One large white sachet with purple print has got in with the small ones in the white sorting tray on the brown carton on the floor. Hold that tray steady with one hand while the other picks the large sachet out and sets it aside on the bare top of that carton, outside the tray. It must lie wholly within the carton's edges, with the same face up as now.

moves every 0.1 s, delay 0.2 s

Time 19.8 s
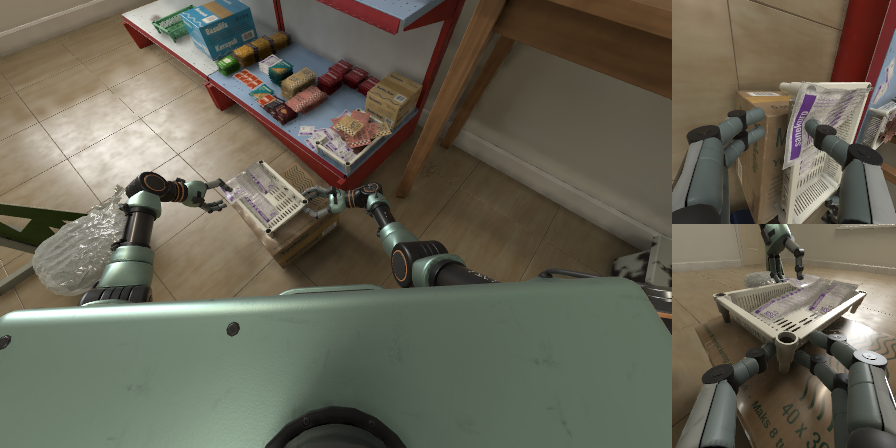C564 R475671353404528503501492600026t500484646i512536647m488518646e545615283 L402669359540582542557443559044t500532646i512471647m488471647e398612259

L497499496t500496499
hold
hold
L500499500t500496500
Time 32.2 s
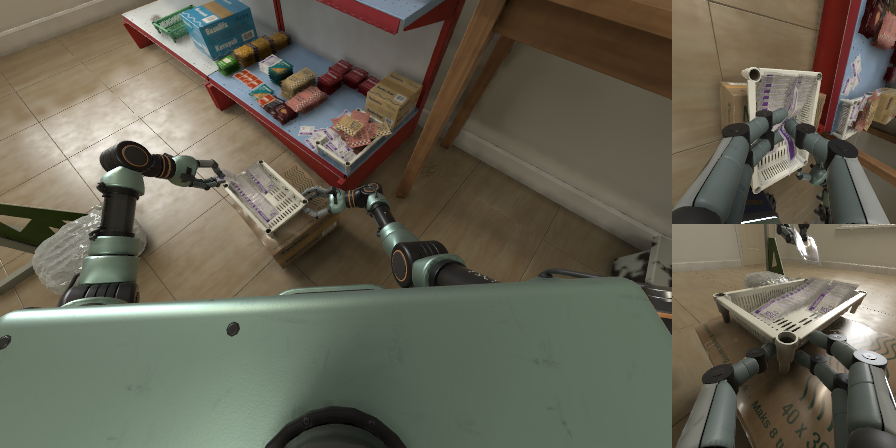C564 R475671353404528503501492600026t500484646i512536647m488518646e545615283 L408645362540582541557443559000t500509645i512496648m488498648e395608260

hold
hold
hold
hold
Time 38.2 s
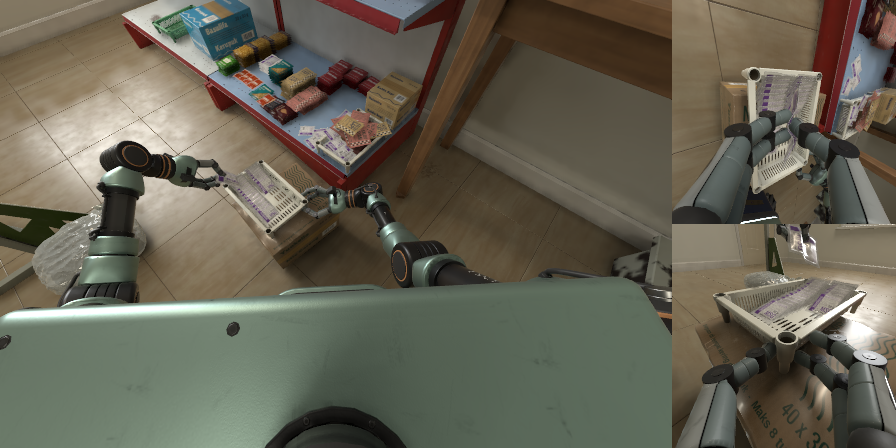C564 R475671353404528503501492600026t500484646i512536647m488518646e545615283 L408645362540582541557443559000t500514647i512501646m488502645e395608260

hold
hold
hold
hold
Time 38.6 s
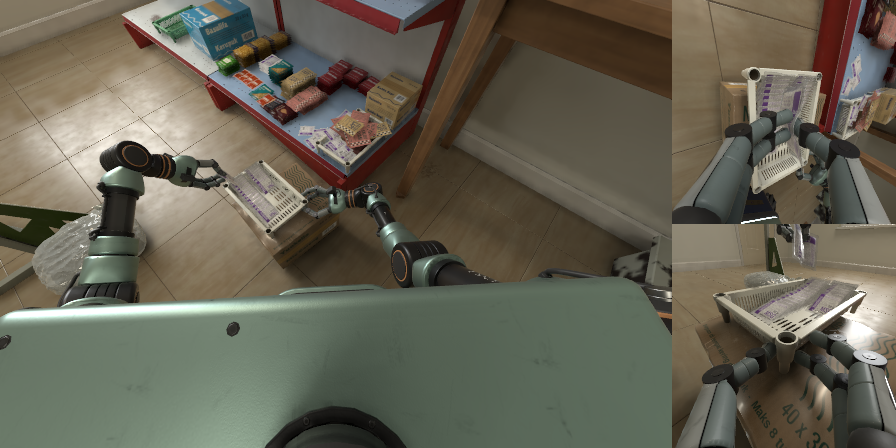C564 R475671353404528503501492600026t500484646i512536647m488518646e545615283 L408645362540582541557443559000t500515648i512502646m488501645e395608260

hold
hold
hold
hold
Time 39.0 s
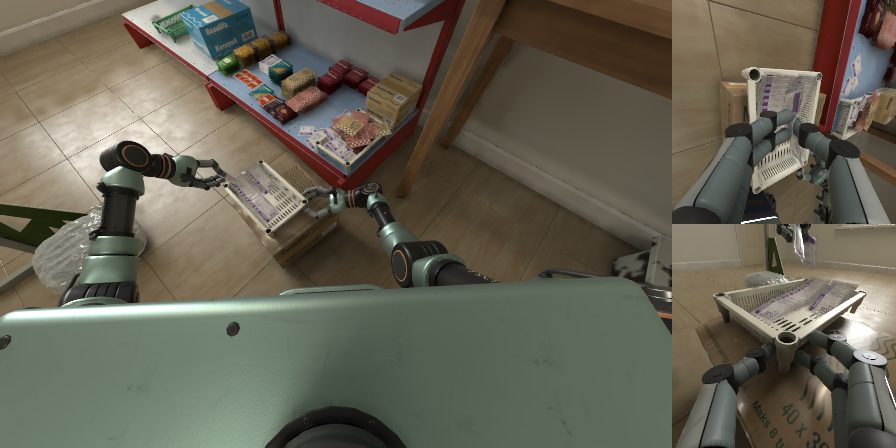C564 R475671353404528503501492600026t500484646i512536647m488518646e545615283 L408645362540582541557443559000t500514647i512502646m488502645e395608260

hold
Lt500479490i500508496m500508497
hold
hold
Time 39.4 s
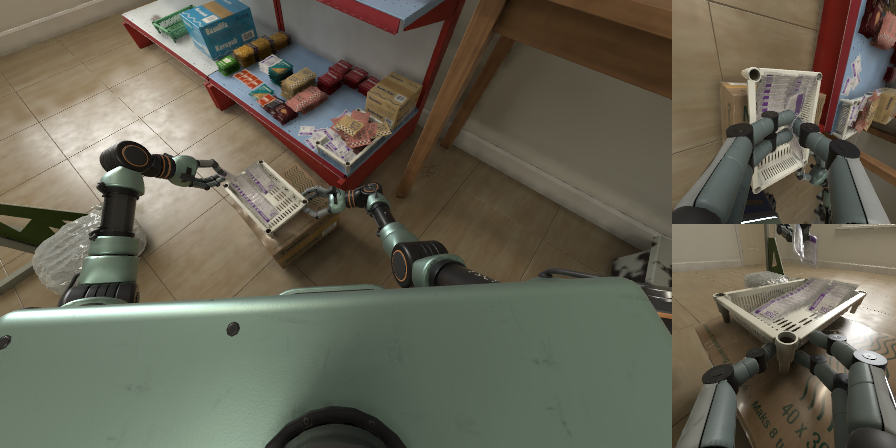C564 R475671353404528503501492600026t500484646i512536647m488518646e545615283 L408645362540582541557443559000t500515648i512504645m488503644e395608260

hold
hold
hold
hold
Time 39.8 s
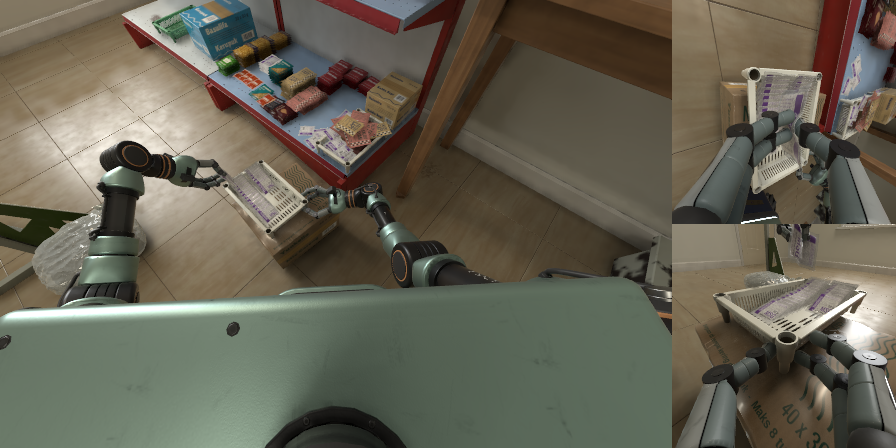C564 R475671353404528503501492600026t500484646i512536647m488518646e545615283 L408645362540582541557443559000t500515648i512504645m488503644e395608260

hold
hold
hold
hold
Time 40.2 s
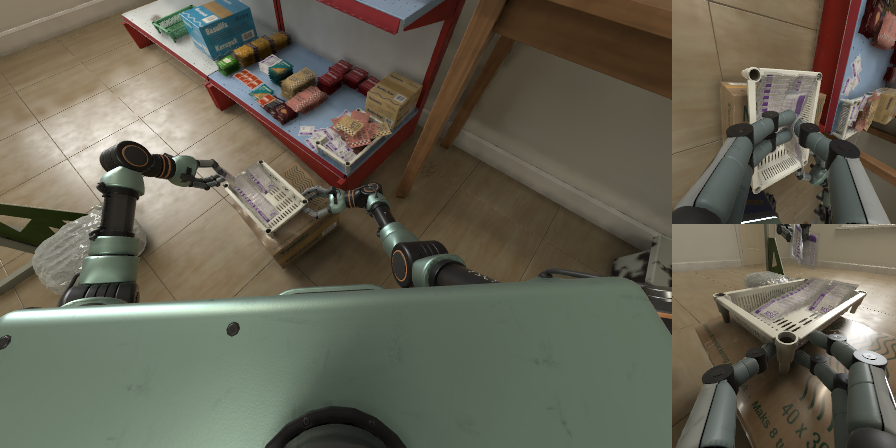C564 R475671353404528503501492600026t500484646i512536647m488518646e545615283 L408645362540582541557443559000t500515648i512504644m488503644e395608260

hold
hold
hold
hold
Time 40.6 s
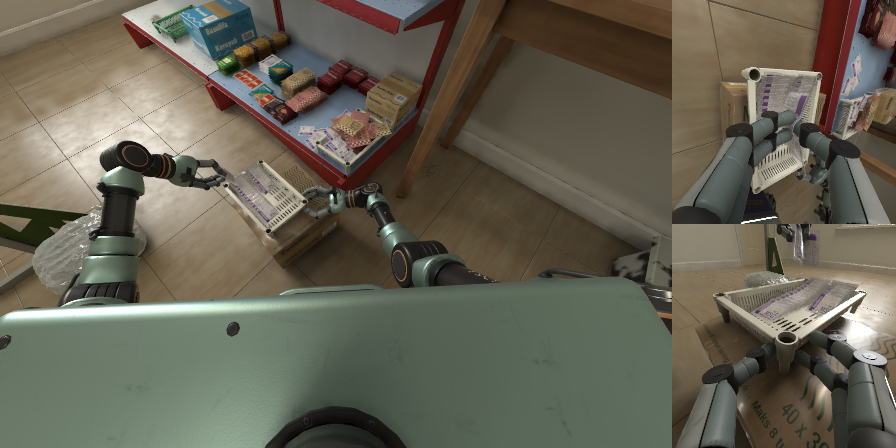C564 R475671353404528503501492600026t500484646i512536647m488518646e545615283 L408645362540582541557443559000t500516648i512503645m488503644e395608260

hold
hold
L511497503500500501500
L522497508499501502500
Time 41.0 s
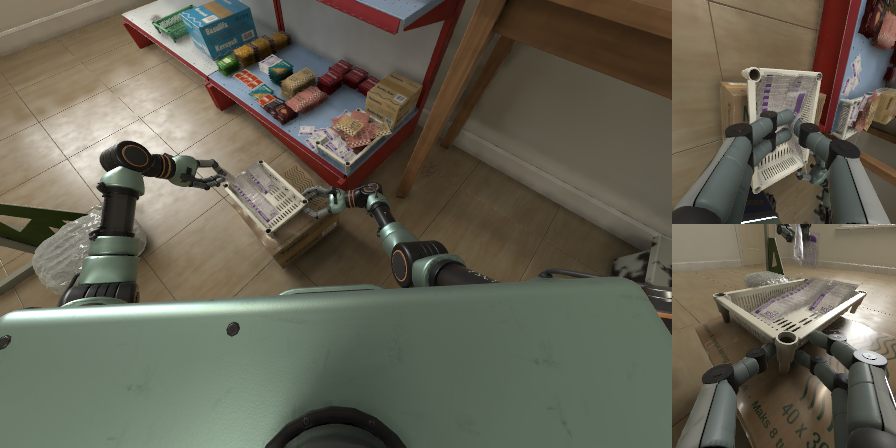C564 R475671353404528503501492600026t500484646i512536647m488518646e545615283 L408645362540582541557443559000t500515648i512502645m488502645e395608260

L533496512497502503500
L538495514496503504500
L541495515497503504500
L542496516497503504500
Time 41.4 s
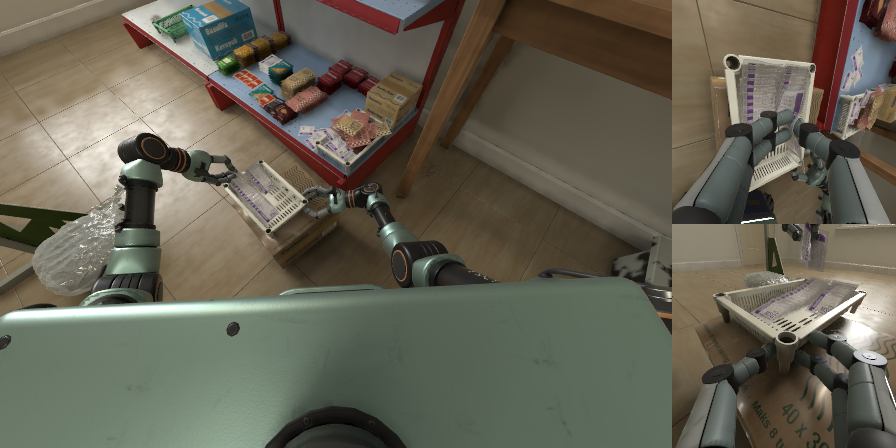C564 R475671353404528503501492600026t500484646i512536647m488518646e545615283 L421644367537585537560447560000t500515647i512502646m488502645e407613268

L543498517496502504500
L544499517496501505500
L542501516496501505500
L542502517496501504500
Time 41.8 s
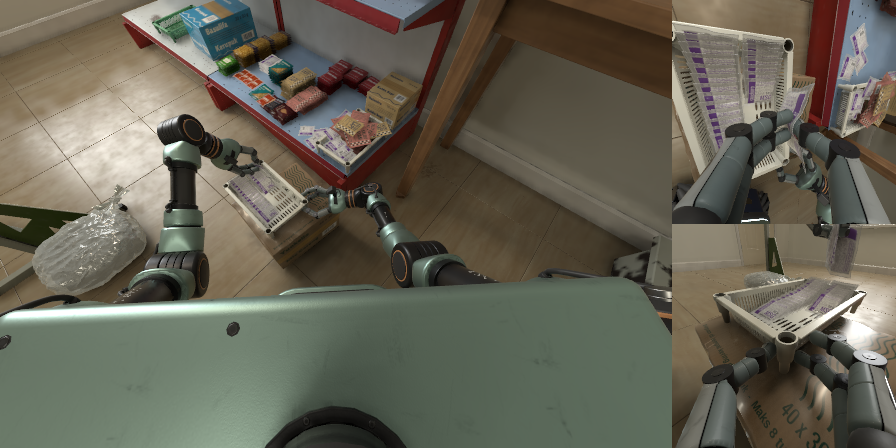C564 R475671352404528503501492600026t500484646i512536647m488518646e545615283 L439644374533589531565455561000t500514647i512502646m488502645e426614279

L541504518496500504500
L540507517496500505500
L533512514497500504500
L523517511498500503500m500510495
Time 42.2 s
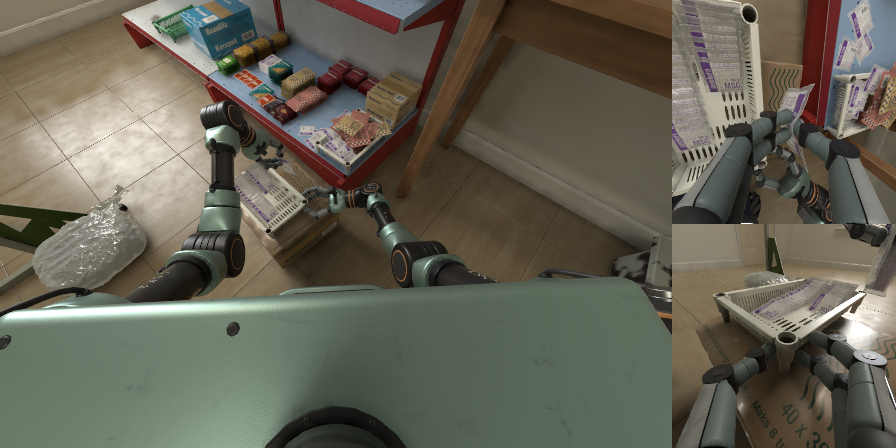C564 R475671352404528503501492600026t500484646i512536647m488518646e545615283 L457646381527593525569463563000t500514647i512502646m488501645e443609289

L513522507499500503500
L508525505499500502500
L505526503
L503522502500499501500
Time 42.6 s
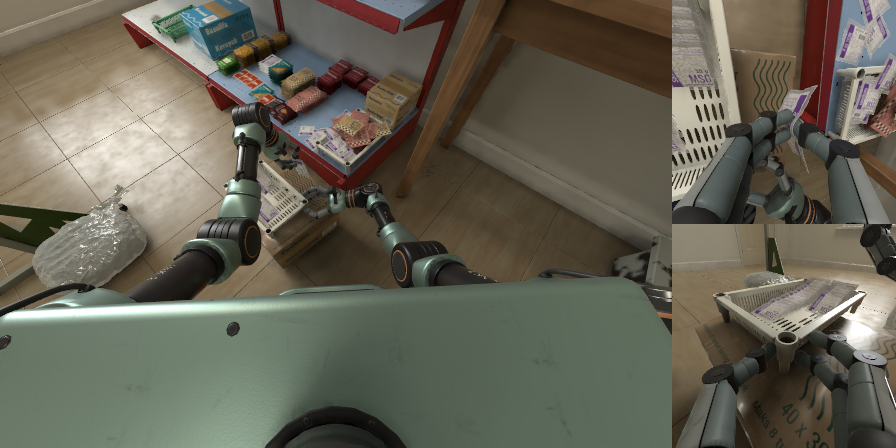C564 R475671352404528503501492600026t500484646i512536647m488518646e545615283 L464656385524595522570468564000t500514647i512502646m488501646e448605293

L500517499
L498511498
L496509497
L496507496
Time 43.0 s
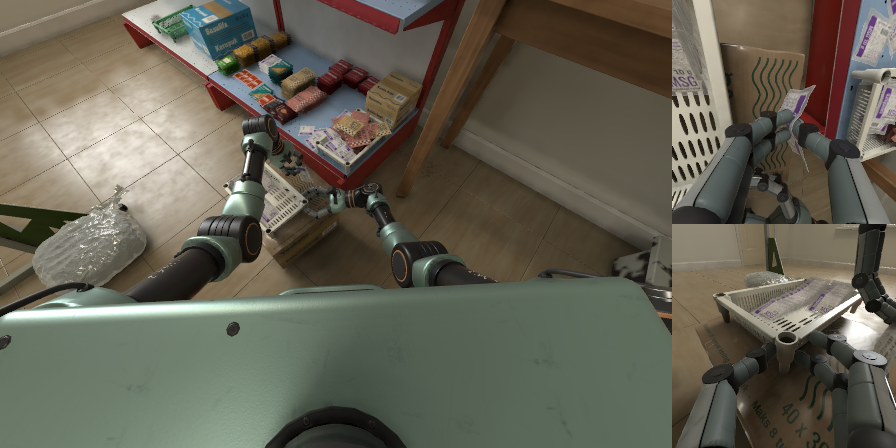C564 R475671352404528503501492600026t500484646i512536647m488518646e545615283 L464664385523595522570469564000t500514647i512500646m488501646e448605293

hold
hold
hold
hold
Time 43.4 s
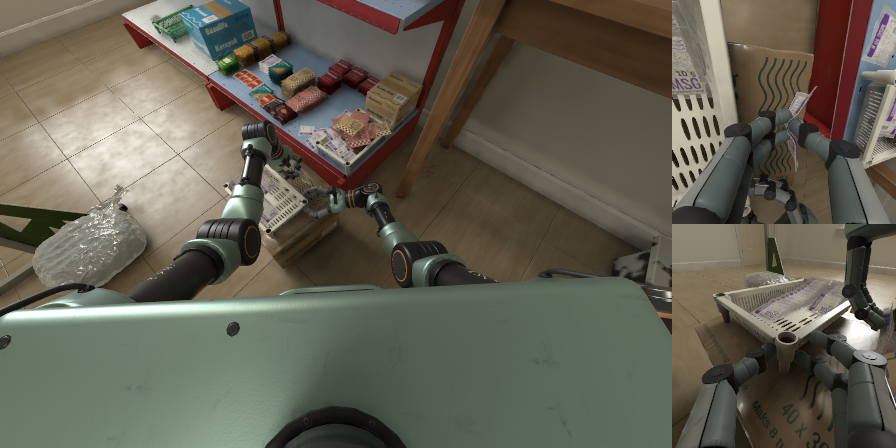C564 R475671352404528503501492600026t500484646i512536647m488518646e545615283 L463666384523595522570469564000t500514647i512500647m488501646e448606292

hold
hold
hold
hold
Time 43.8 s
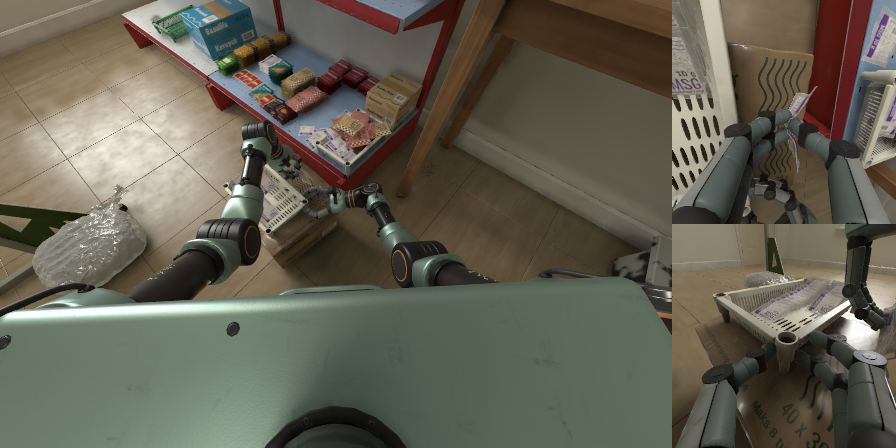C564 R475671352404528503501492600026t500484646i512536647m488518646e545615283 L463666384523595522570469564000t500514647i512500647m488501646e448606292

hold
hold
hold
hold
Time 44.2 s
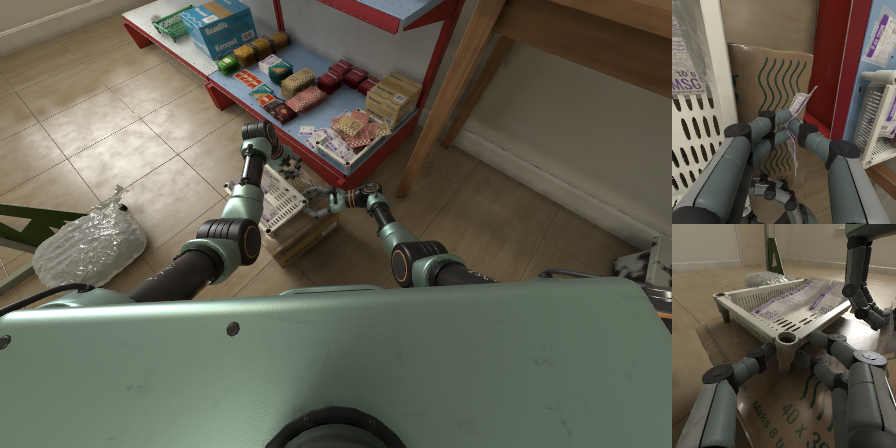C564 R475671352404528503501492600026t500484646i512536647m488518646e545615283 L463666384523595522570469564000t500514647i512500647m488500646e448606292

hold
hold
Li500512494
hold
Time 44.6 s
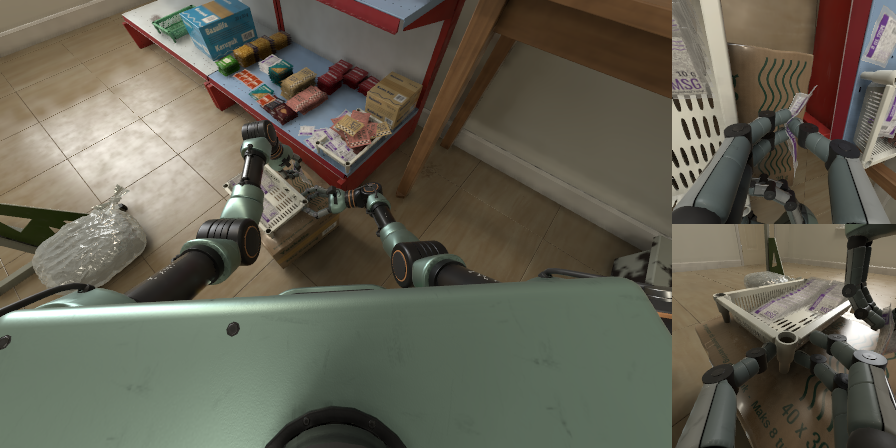C564 R475671352404528503501492600026t500484646i512536647m488518646e545615283 L463666384523595522570469564000t500513647i512500647m488500646e448606292

hold
hold
hold
L500498499503501496500
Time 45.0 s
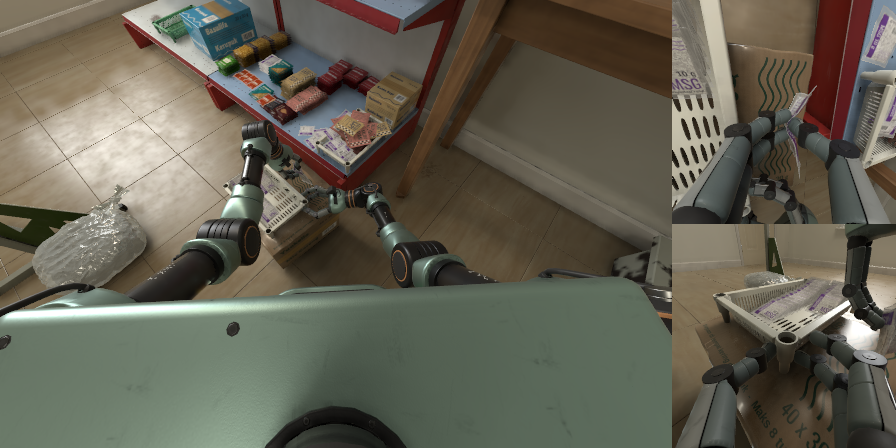C564 R475671352404528503501492600026t500484646i512536647m488518646e545615283 L463666384523595522570469564000t500513647i512500647m488500646e448606292

L500497499507501491500
L499499499509501490500
L500500500509500490500
L500503500506500493500
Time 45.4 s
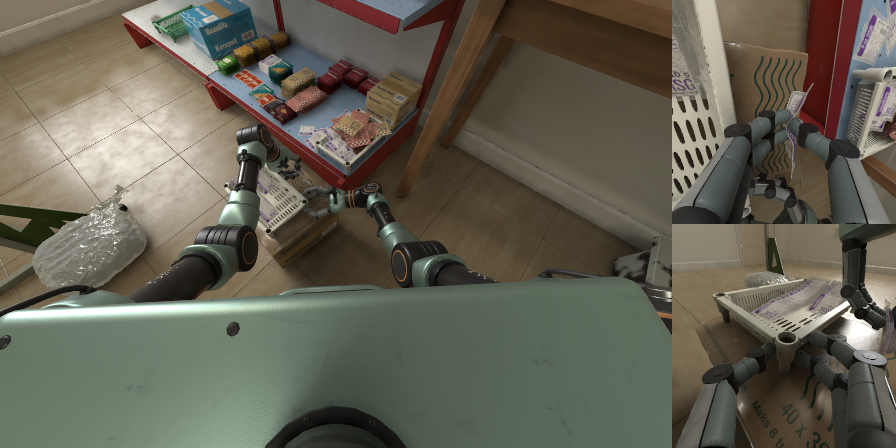C564 R475671352404528503501492600026t500484646i512536647m488518646e545615283 L463666384532590529567457561000t500513647i512500647m488500646e445610288

L500504500503500497500
L501504500
L501504500499500501500
hold
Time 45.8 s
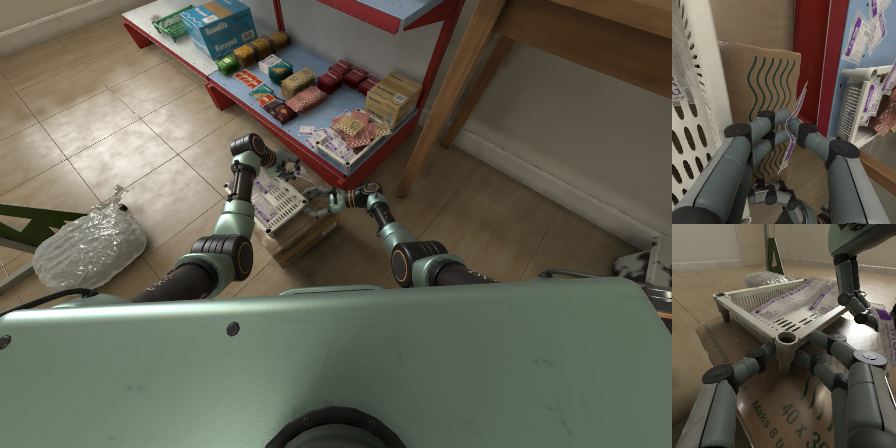C564 R475671352404528503501492600026t500484646i512536647m488518646e545615283 L464668385538586534564449558000t500514647i512501647m488502644e443612285

hold
hold
hold
L500499499
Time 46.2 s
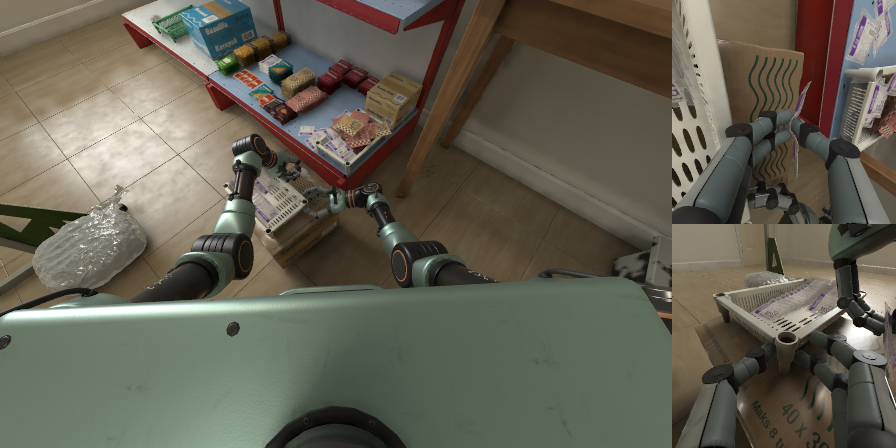C564 R475671352404528503501492600026t500484646i512536647m488518646e545615283 L464668385537587533564450558000t500515647i512501646m488502645e443611286

hold
hold
hold
hold
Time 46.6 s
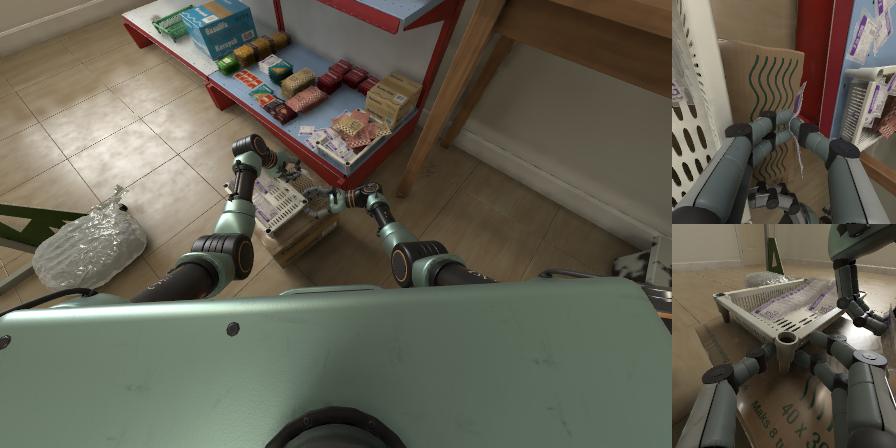C564 R475671352404528503501492600026t500484646i512536647m488518646e545615283 L464668385537587533564450558000t500514647i512500646m488502645e443611286

hold
hold
hold
hold
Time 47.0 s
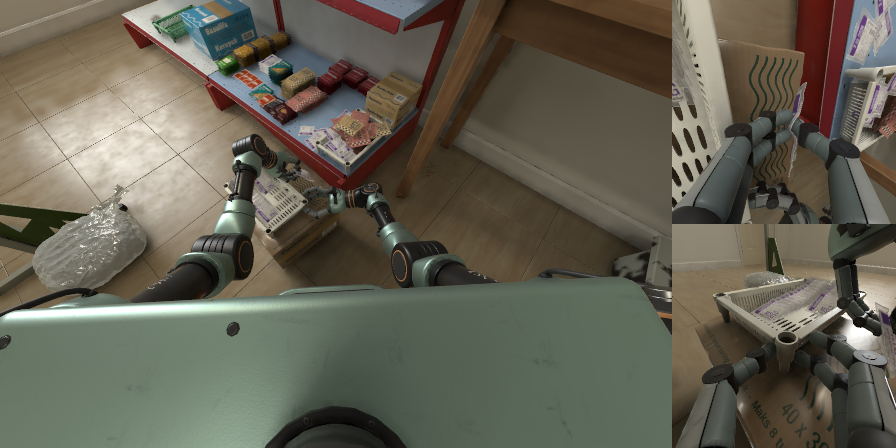C564 R475671352404528503501492600026t500484646i512536647m488518646e545615283 L464668385537587533564450558000t500515647i512501646m488502645e443611286

hold
hold
hold
Li500509496
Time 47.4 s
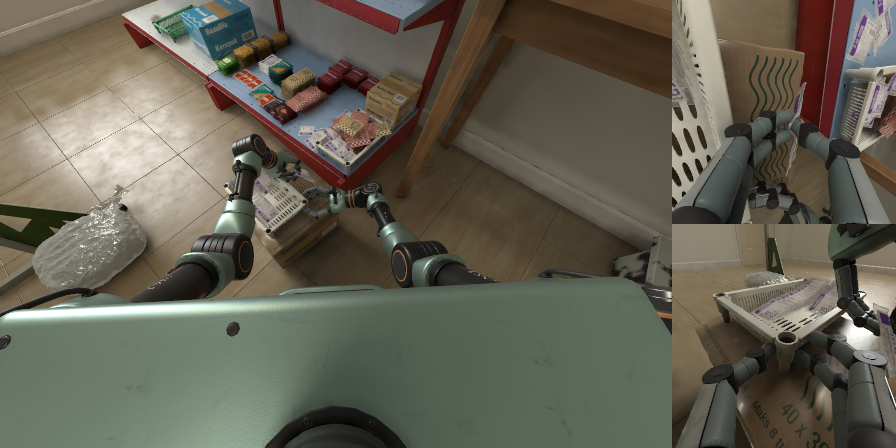C564 R475671352404528503501492600026t500484646i512536647m488518646e545615283 L464668385537587533564450558000t500515648i512502645m488502645e443611286

hold
hold
hold
hold
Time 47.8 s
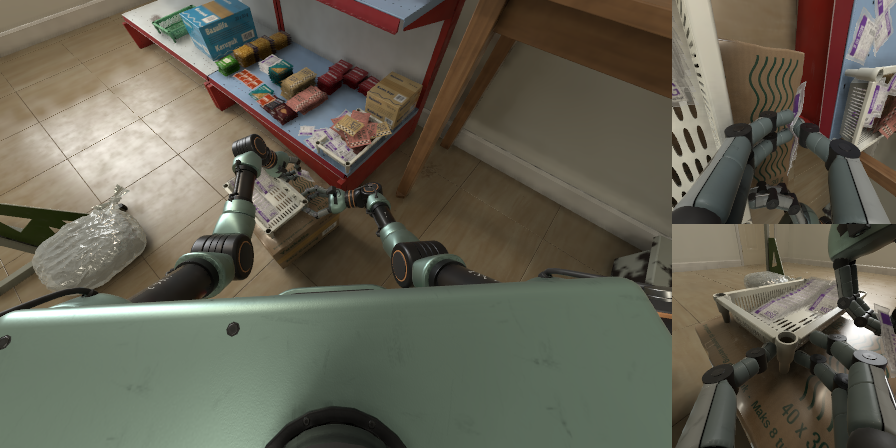C564 R475671352404528503501492600026t500484646i512536647m488518646e545615283 L464668385537587533564450558000t500515648i512502645m488503645e443611286

hold
hold
hold
hold
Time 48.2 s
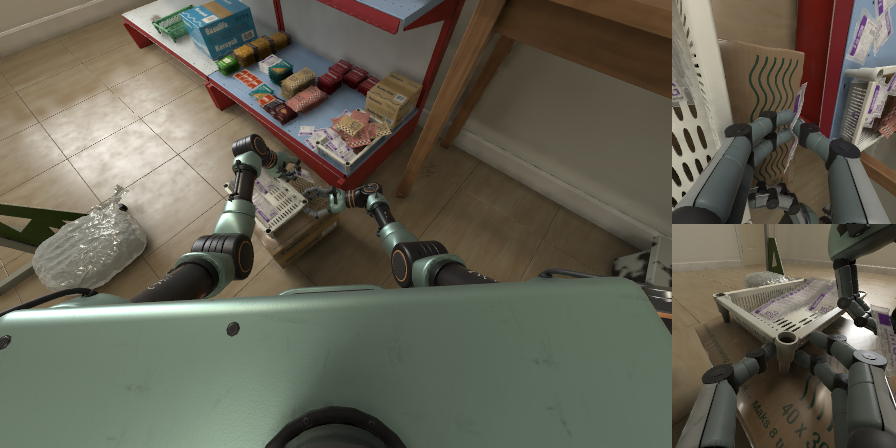C564 R475671352404528503501492600026t500484646i512536647m488518646e545615283 L464668385537587533564450558000t500515648i512503645m488503644e443611286

hold
hold
hold
hold
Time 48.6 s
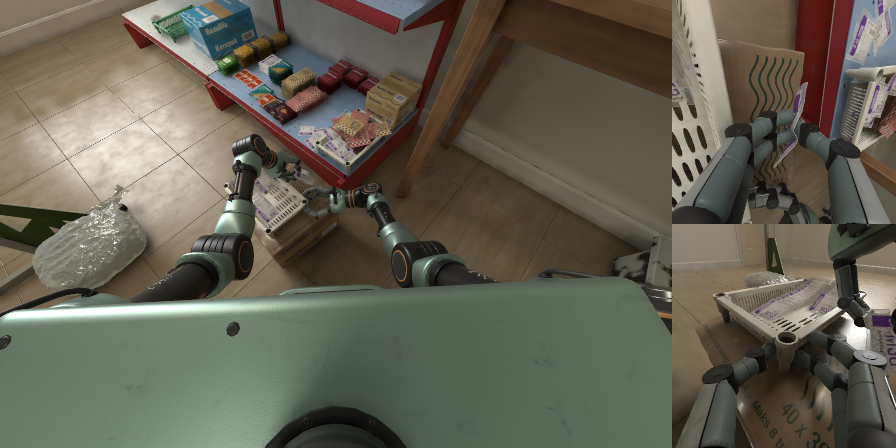C564 R475671352404528503501492600026t500484646i512536647m488518646e545615283 L464668385537587533564450558000t500516648i512502645m488504644e443611286

hold
hold
hold
hold
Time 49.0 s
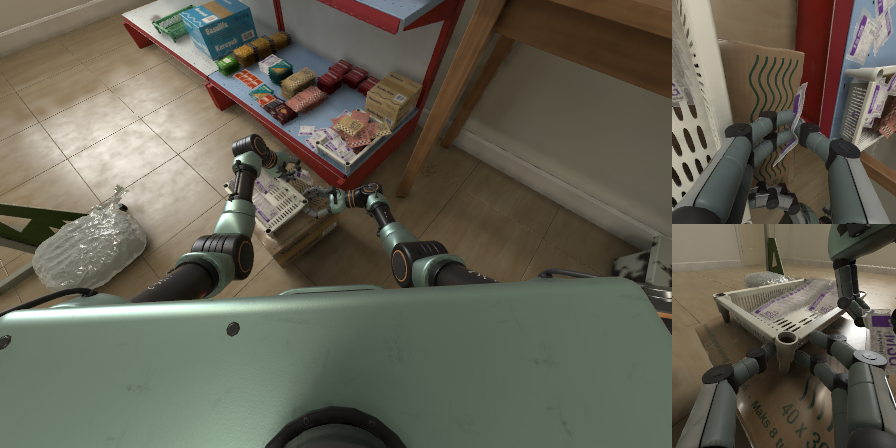C564 R475671352404528503501492600026t500484646i512536647m488518646e545615283 L464668385537587533564450558000t500516648i512502645m488504644e443611286

hold
hold
hold
hold
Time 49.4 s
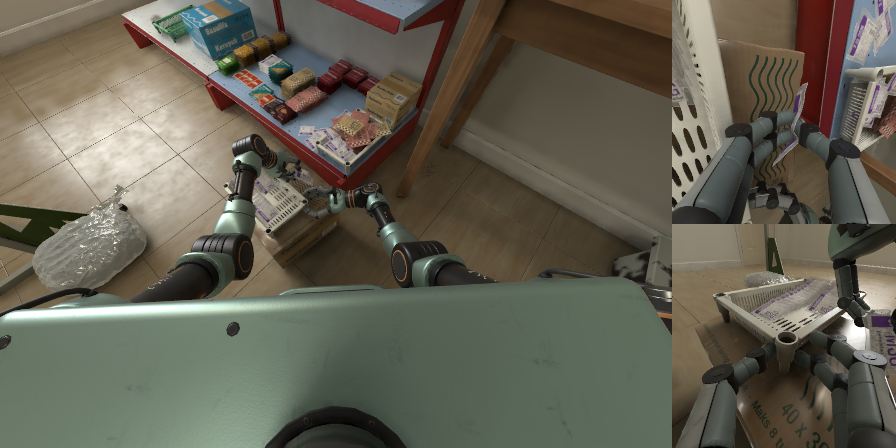C564 R475671352404528503501492600026t500484646i512536647m488518646e545615283 L464668385537587533564450558000t500516648i512503645m488504644e443611286

hold
hold
hold
hold
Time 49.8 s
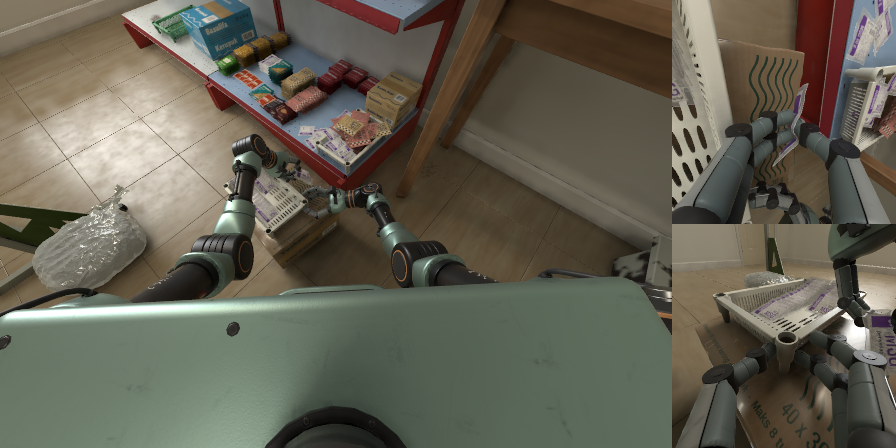C564 R475671352404528503501492600026t500484646i512536647m488518646e545615283 L464668385537587533564450558000t500516648i512503645m488504644e443611286

hold
hold
hold
hold
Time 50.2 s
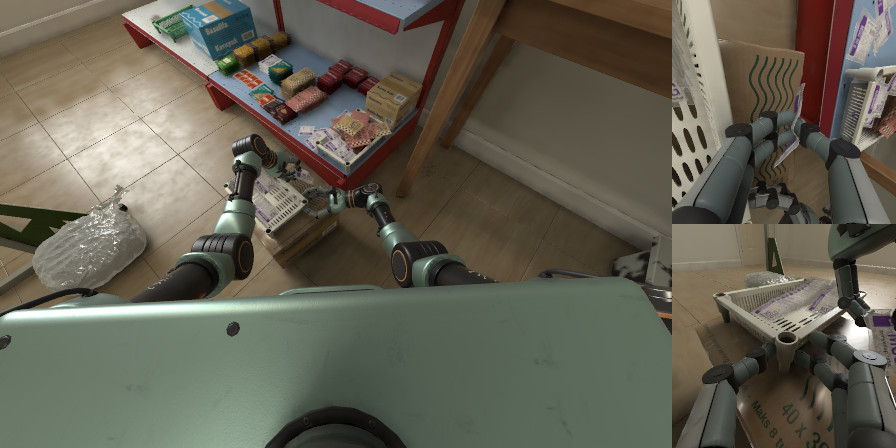C564 R475671352404528503501492600026t500484646i512536647m488518646e545615283 L464668385537587533564450558000t500516648i512503645m488504644e443611286

hold
hold
hold
hold
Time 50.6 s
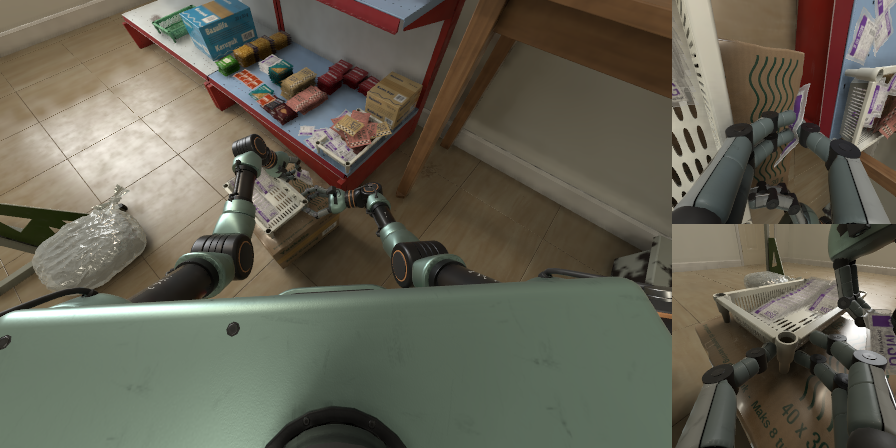C564 R475671352404528503501492600026t500484646i512536647m488518646e545615283 L464668385537587533564450558000t500516648i512504644m488505644e443611286

hold
hold
hold
hold
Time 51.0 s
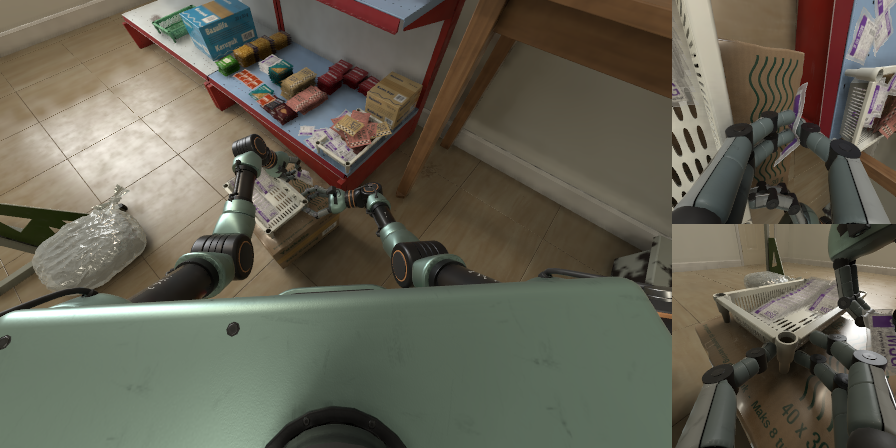C564 R475671352404528503501492600026t500484646i512536647m488518646e545615283 L464668385537587533564450558000t500516648i512504644m488505643e443611286

hold
hold
hold
hold
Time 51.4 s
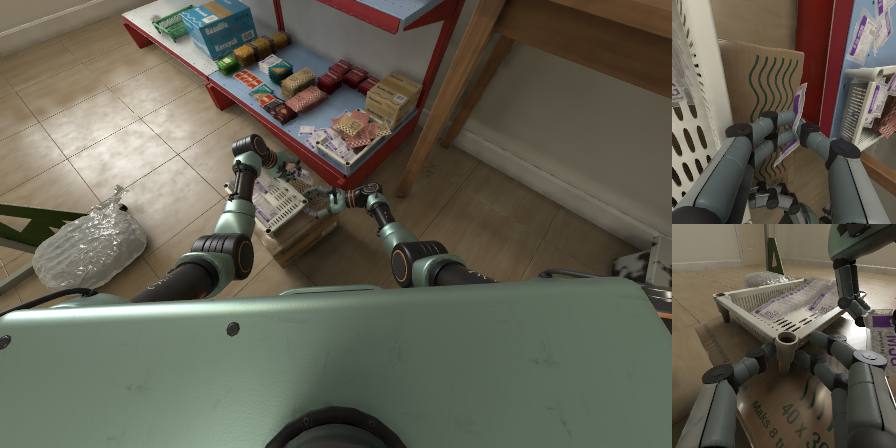C564 R475671352404528503501492600026t500484646i512536647m488518646e545615283 L464668385537587533564450558000t500516648i512503644m488505644e443611286

hold
hold
hold
hold
hold
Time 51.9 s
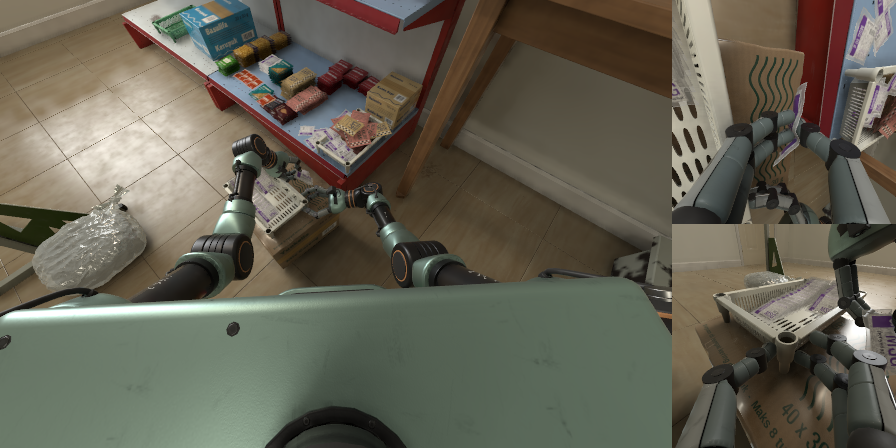C564 R475671352404528503501492600026t500484646i512536647m488518646e545615283 L464668385537587533564450558000t500516648i512503644m488505644e443611286

hold
hold
hold
hold
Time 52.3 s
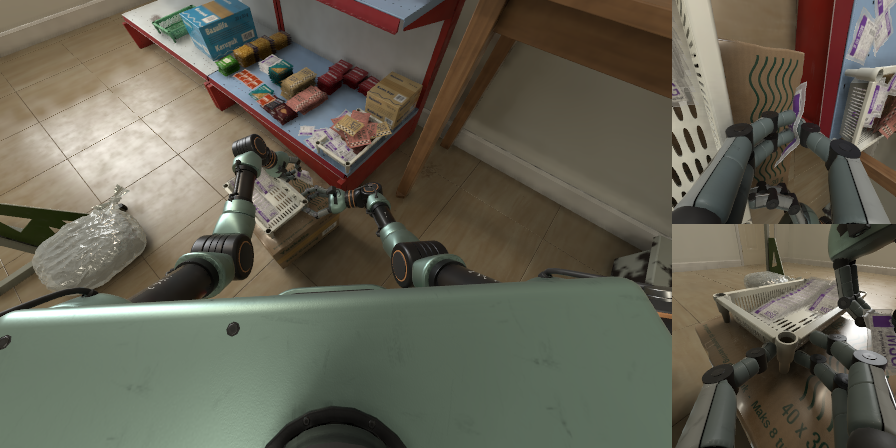C564 R475671352404528503501492600026t500484646i512536647m488518646e545615283 L464668385537587533564450558000t500516648i512504643m488505644e443611286

hold
hold
hold
hold
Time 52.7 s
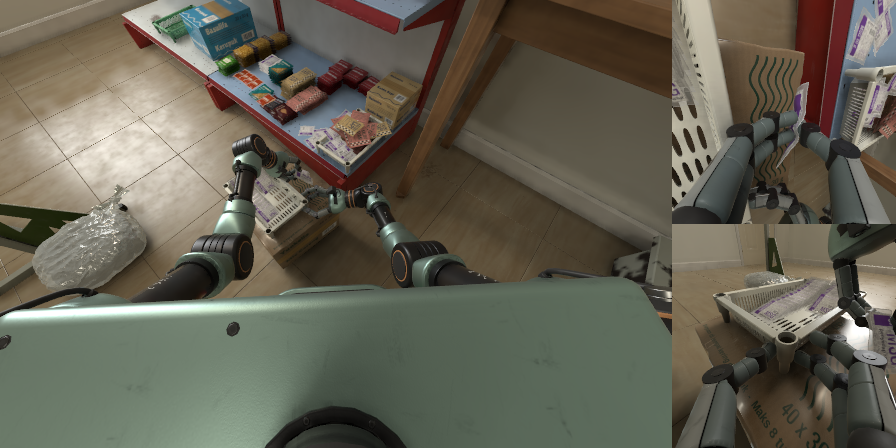C564 R475671352404528503501492600026t500484646i512536647m488518646e545615283 L464668385537587533564450558000t500517648i512506642m488504644e443611286

hold
hold
hold
Lm500504499
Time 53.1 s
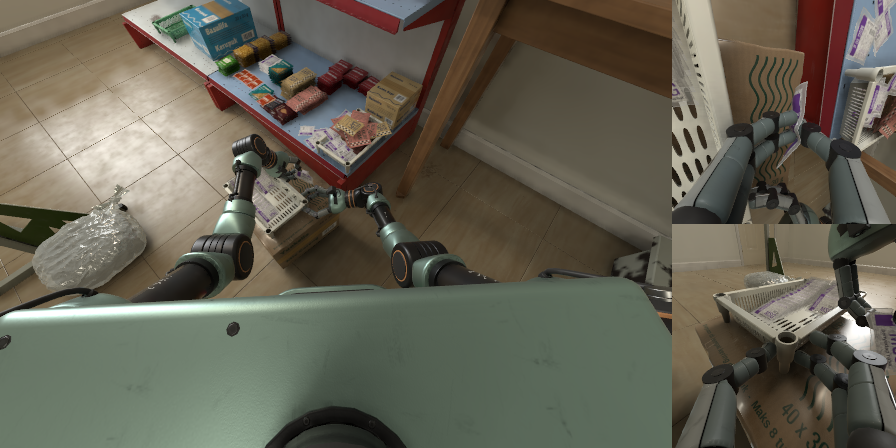C564 R475671352404528503501492600026t500484646i512536647m488518646e545615283 L464668385537587533564450558000t500518649i512506643m488506642e443611286

hold
hold
hold
hold
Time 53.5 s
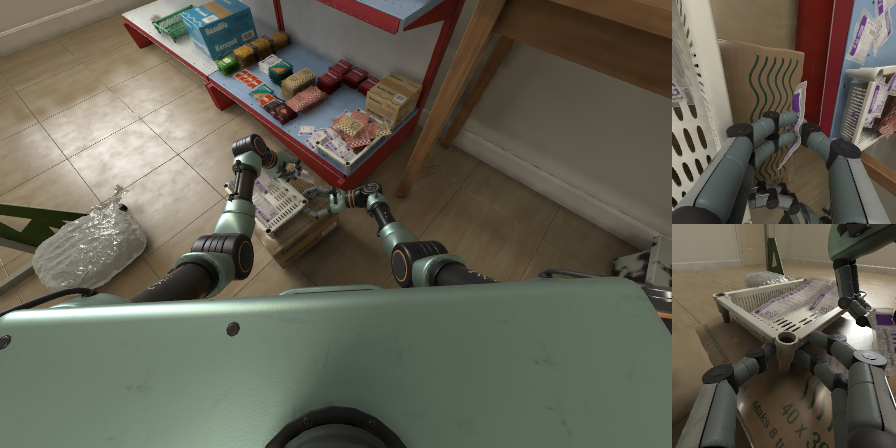C564 R475671352404528503501492600026t500484646i512536647m488518646e545615283 L464668385537587533564450558000t500518649i512506643m488507642e443611286

hold
hold
hold
hold
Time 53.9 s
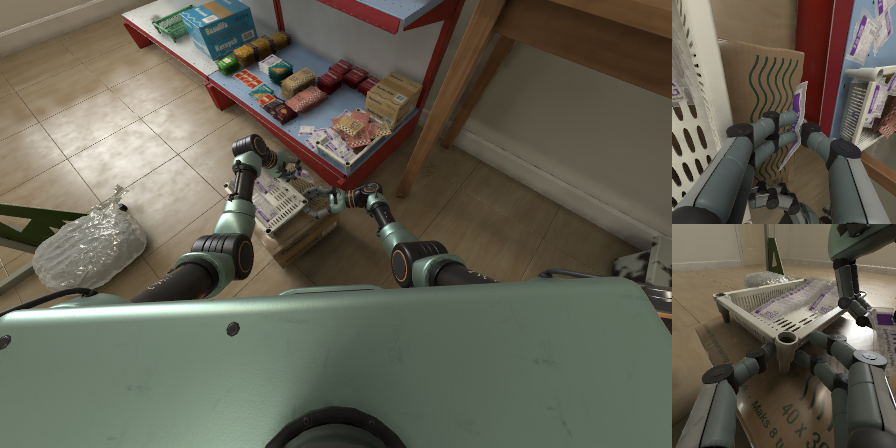C564 R475671352404528503501492600026t500484646i512536647m488518646e545615283 L464668385537587533564450558000t500518649i512506643m488507642e443611286

hold
hold
hold
hold
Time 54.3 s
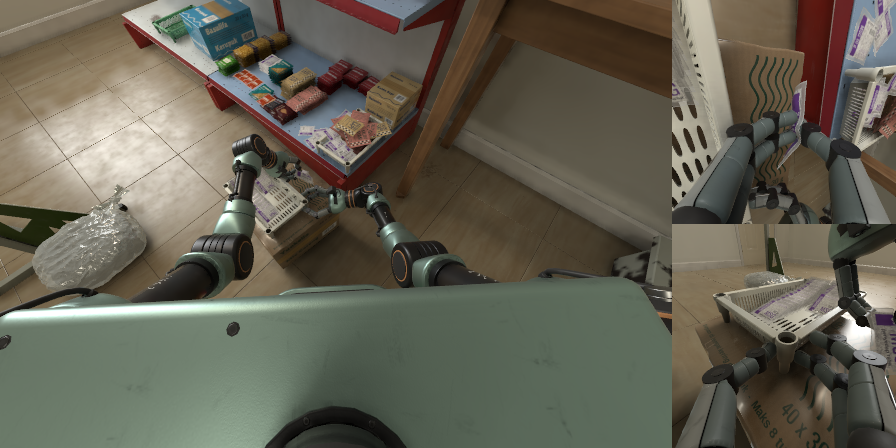C564 R475671352404528503501492600026t500484646i512536647m488518646e545615283 L464668385537587533564450558000t500518649i512506643m488506642e443611286

hold
hold
hold
hold
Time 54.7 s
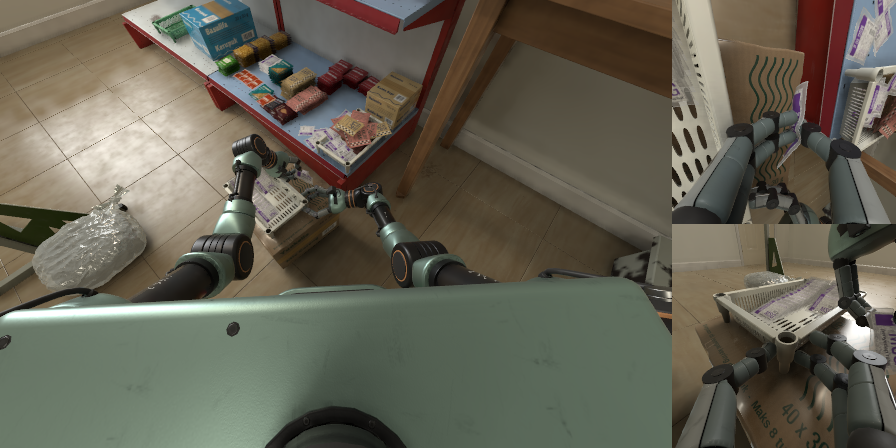C564 R475671352404528503501492600026t500484646i512536647m488518646e545615283 L464668385537587533564450558000t500518649i512506642m488506642e443611286

hold
hold
hold
hold
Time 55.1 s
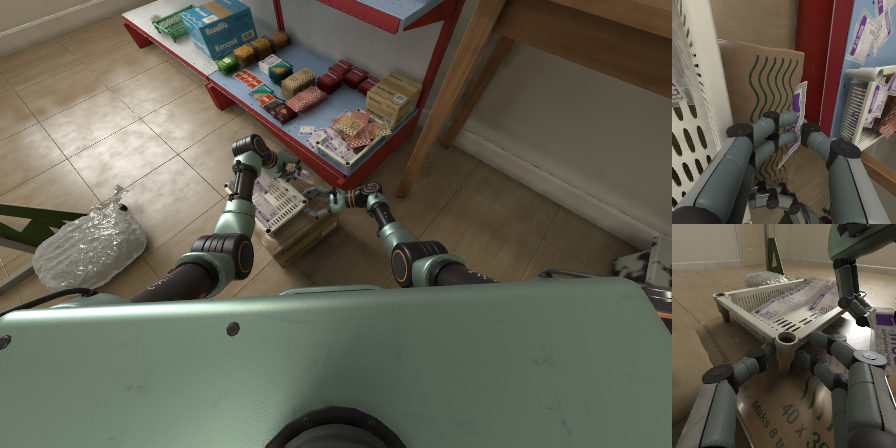C564 R475671352404528503501492600026t500484646i512536647m488518646e545615283 L464668385537587533564450558000t500518649i512506642m488507642e443611286

hold
hold
hold
hold
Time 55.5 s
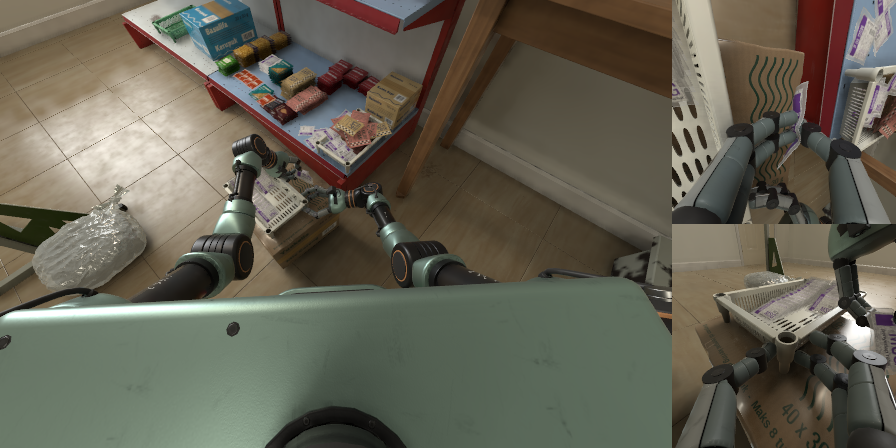C564 R475671352404528503501492600026t500484646i512536647m488518646e545615283 L464668385537587533564450558000t500518649i512506642m488506643e443611286

hold
hold
hold
hold
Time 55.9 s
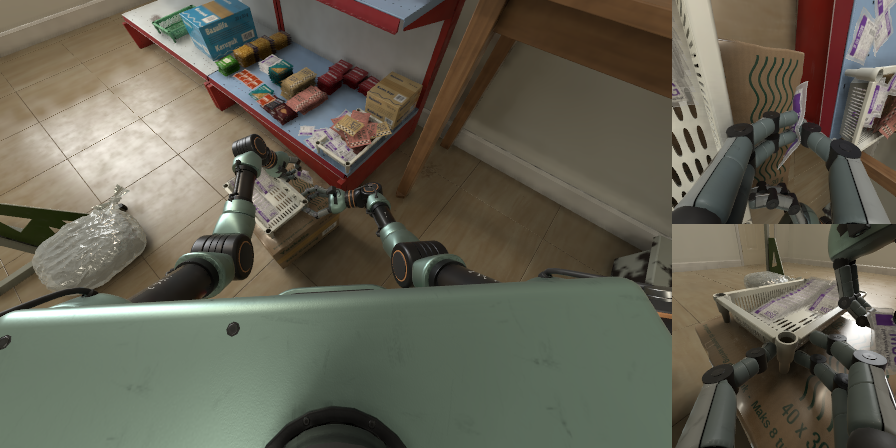C564 R475671352404528503501492600026t500484646i512536647m488518646e545615283 L464668385537587533564450558000t500518649i512506642m488506643e443611286

hold
hold
hold
Lm500506497
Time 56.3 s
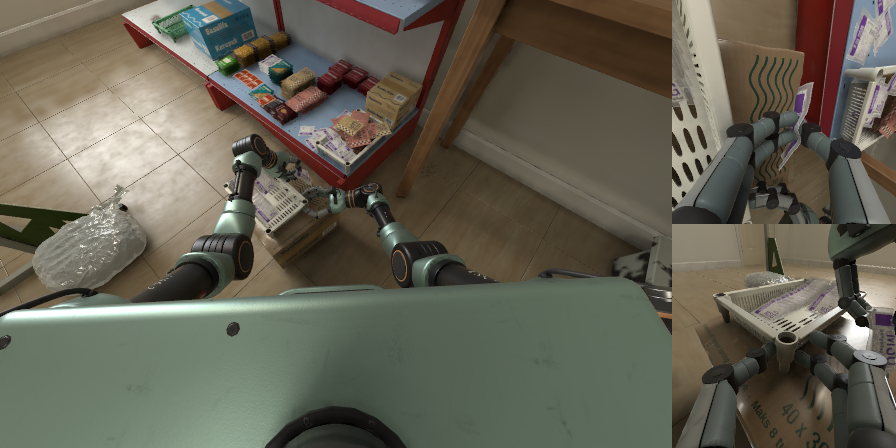C564 R475671352404528503501492600026t500484646i512536647m488518646e545615283 L464668385537587533564450558000t500518649i512506642m488505643e443611286

hold
hold
hold
hold
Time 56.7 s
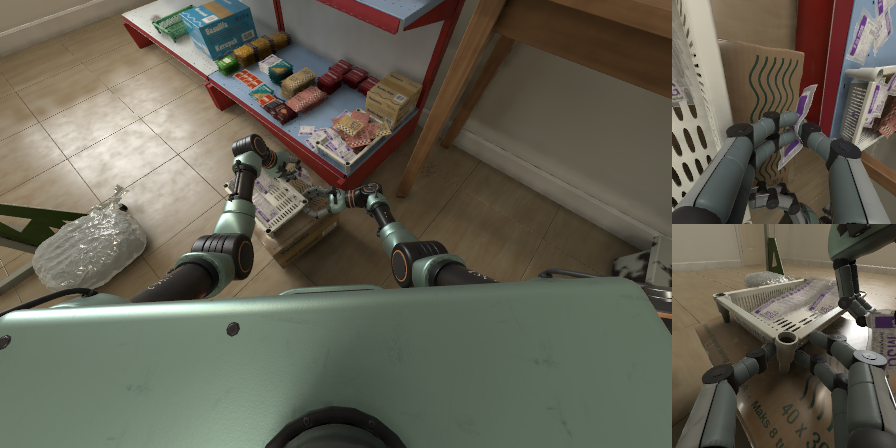C564 R475671352404528503501492600026t500484646i512536647m488518646e545615283 L464668385537587533564450558000t500518649i512507642m488507642e443611286

hold
hold
hold
hold
